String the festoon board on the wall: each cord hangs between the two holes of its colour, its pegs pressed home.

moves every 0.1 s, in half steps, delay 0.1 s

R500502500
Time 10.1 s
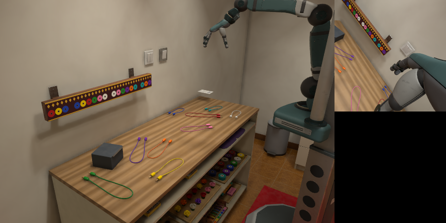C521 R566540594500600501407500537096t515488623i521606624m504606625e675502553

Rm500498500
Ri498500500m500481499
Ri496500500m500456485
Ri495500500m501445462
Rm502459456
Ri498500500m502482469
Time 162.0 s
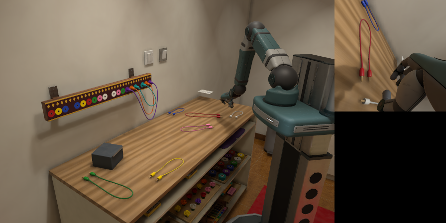C521 R607649653532585542439484577016t517525607i517569608m507544574e613522584

R587574545514486458500
R571576536510488463500
R547570523506492475500
R522554512503496489500
R507532503
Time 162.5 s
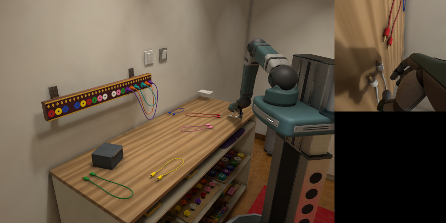C521 R626668663551567554428499570016t517525607i517569608m507544574e623546595

R502512499502500499500
hold
hold
R510508517500502500500
R519514531500504500500
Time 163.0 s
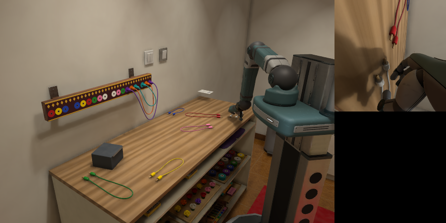C521 R626670663551567554428498570016t517525607i517569608m507544574e623547595

R514524522
R502530503
R492522486500498500500
R486508473
R487502471500498500500
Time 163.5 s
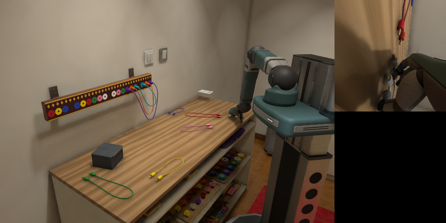C521 R628675665552567554429498570016t517525607i517569608m507544574e624553596

R488502477500498500500
R493502485
hold
R500502500
hold
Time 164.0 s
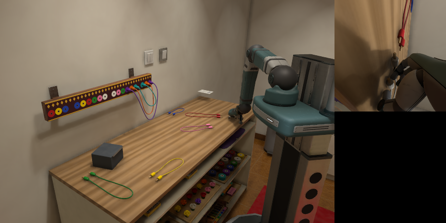C521 R626675661551567554428498569016t517525607i517569608m507544574e623552596

hold
hold
Rt500501500i500499500
R499500503t501505500i501495500
R500500504
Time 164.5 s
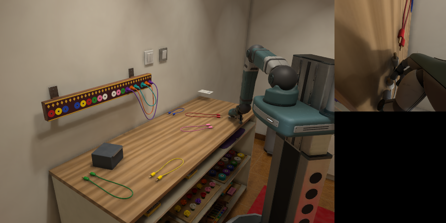C521 R626675661551567554428498569014t517526607i517567608m507544574e623552596

R500500504t500504500i500495500
Ri500495500
Rt500501500i501495500
Rt500502500i501495500
Rt500503500i500495500
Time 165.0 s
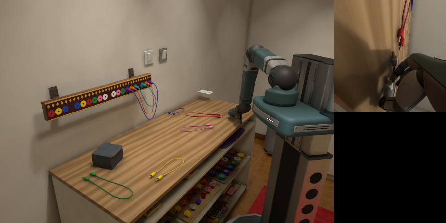C521 R626674662551567554428498569007t518530607i518560608m507544574e623551596

R500502500498500501500t500500499i500499499
R500504500491506508500t500501498i500498498m500500498
R501504502483514518500m500500497
R503502501476522526500t501503499i501497499m500500497
R503502501473528533500m500500497
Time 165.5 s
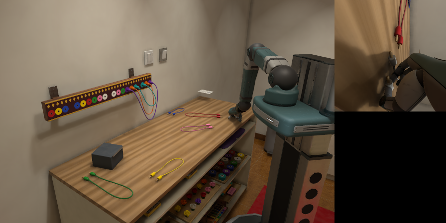C521 R626675661548576545433498574005t518531606i518559608m507544572e623550595

R501502502475534536500t500502500m500500497
R500504500476538538500m500500497
R500504500480540536500
R500504500483542537500
R503504501487544536500
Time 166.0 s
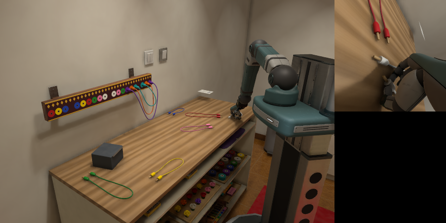C521 R626676660528595513462498593004t518533606i519559608m507544568e625545594

R503504501491546536500
R502504499496546535500
R502504499498546534500
R502504499500546535500
R502504499503548536500
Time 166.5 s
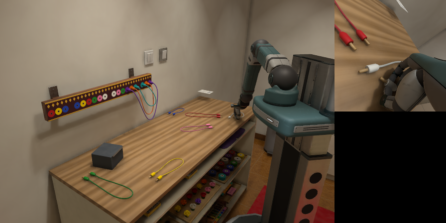C521 R625676660495600502509498600004t518533606i519559608m507544568e627545594

R501506497508546535500
R501506497510546536500
R501504497515544536500
R502504499518542536500
R501506497522538536500
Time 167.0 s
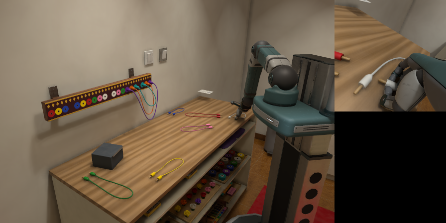C521 R624677660469593518546498589004t518533606i519559608m507544568e629546595

R499506498524534535500
R499506498521528530500
R500506500518520522500
R500504500512510512500
R500504500505504504500
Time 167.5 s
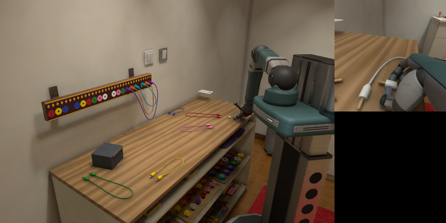C521 R623676661454577543567499574004t518533606i519559608m507544568e629552596

hold
Ri500496499
R500500500t500503499i500495498
R500476500t500506497i501492496
R498444501500500500500t501509496i502490495m500500498
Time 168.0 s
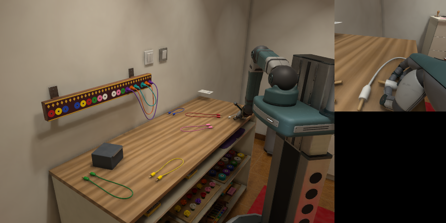C521 R623676660453577544568499573004t518533606i518559608m507544568e629553596

R498410501497504507500t500505498i501493497m500500497
R500386500494510513500
R501372502492514517500t500506497i501493496m500501498
R500366500489516521500t501507497i502491496m500501498
R500364500489518523500t501508496i502490495
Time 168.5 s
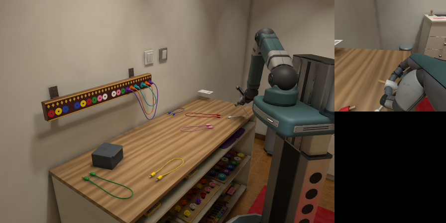C521 R624648661450574545573509567003t518533606i518559608m507545564e629529589

R500364500489520523500t501509495i502489494
R500366500488520522500t501510495
R498366501488520522500
R498364501488522522500
R498364501489520521500
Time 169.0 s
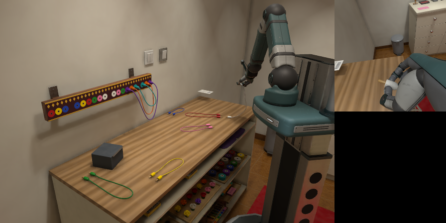C521 R624611661444567548580532550003t518533606i518558608m507545563e628501567

R497364499491516515500
R491366501491512512500
R469372500495506510500
R444388497495498508500
R410422494494492509500
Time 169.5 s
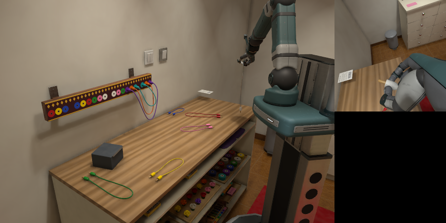C521 R618572660440563549580546538003t518533606i518558608m507545563e625487543

R379454494492490510500
R365476494490488511500
R360484494490488511500
R359484493490490511500
R358482491490490511500
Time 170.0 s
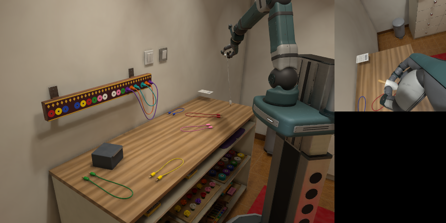C521 R588564658431561539573555541003t518533606i518558608m507545563e620486542

R358482491489490509500
R358482491490490506500
R358484491490492506500
R358486491488494507500
R357488489490494506500
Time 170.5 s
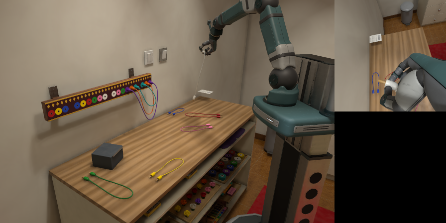C521 R551558656424560527565564540003t518533606i518558608m507545563e610490547

R357490489489494505500
R360488490489496505500
R370484491490498504500
R393478491492496502500
R419474491
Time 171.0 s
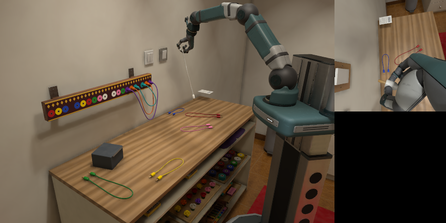C521 R516554653422559518561571535003t518533606i518558608m507545563e593502558

R456482494
hold
hold
R499502498500500500500
hold
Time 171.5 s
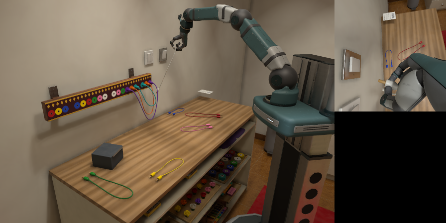C521 R508550652421559516560571535003t518533606i518558608m507545563e587507561

hold
hold
hold
hold
hold
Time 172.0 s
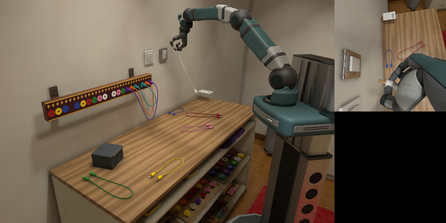C521 R508551652421559516561571535003t518533606i518558608m507545563e587508561

hold
B500500501
B500500507
B500500517
B500500530
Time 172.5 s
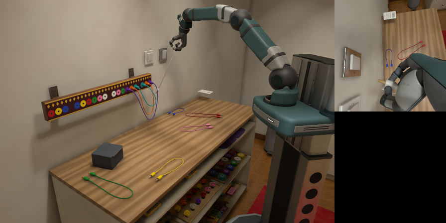C521 R506551651421559515560572536003t518533606i518558608m507545563e587508560

R498502497 B500500541
B500500552
B500500560
R499500498 B500500567
B500500573
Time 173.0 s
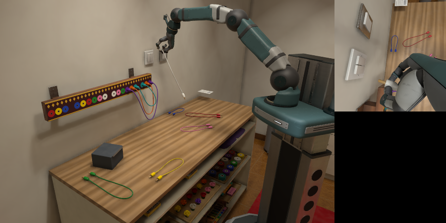C521 R483551624419559501553572546003t518533606i518558608m507545563e580508551

R499502498 B500500576
B500500579
B500500579
B500500577
B500500573
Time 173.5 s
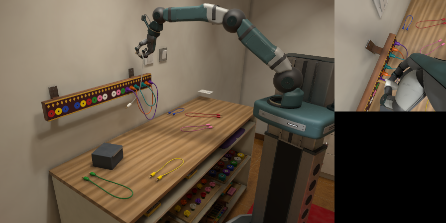C521 R458551575422559478537572559003t518533606i518558608m507545563e572508532

B500500567
B500500560
B500500552
R502502500 B500500542
R502502502 B500500531
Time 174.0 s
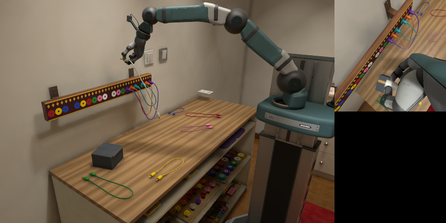C521 R449551532430559460523572566003t518533606i518558608m507545563e569508515

B500500519
R500502502 B501500508
R500502502 B507500501
B518500499
Rt500509495i502488493 B532500500
